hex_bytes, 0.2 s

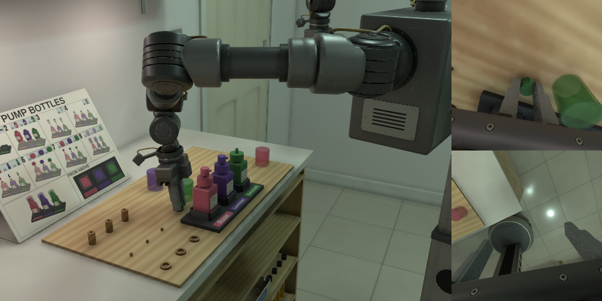R 309 296 1595, 0 100 0, 64 0 77, 110. L -119 567 1094, 13 99 -4, 30 -1 95, 21. Base. Camera 595, 0 36 93, 100 0 0

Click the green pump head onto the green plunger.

8008008008008008000007F88017BC800800800E99800800800
